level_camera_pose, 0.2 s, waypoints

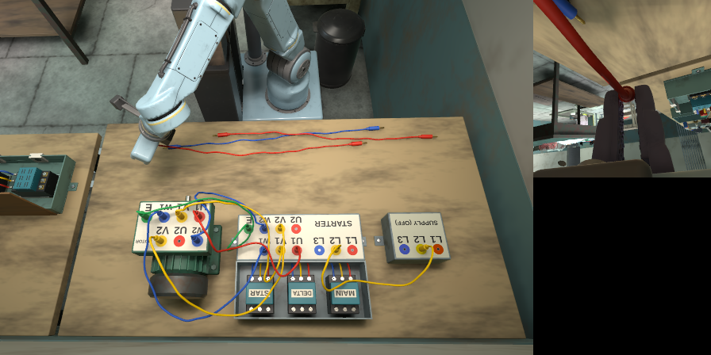R -317 676 397, -50 86 13, -26 0 -97, 10. Base. Camera 779, -4 92 40, 100 4 0
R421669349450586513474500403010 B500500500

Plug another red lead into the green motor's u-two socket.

R421661347460590516462500407000
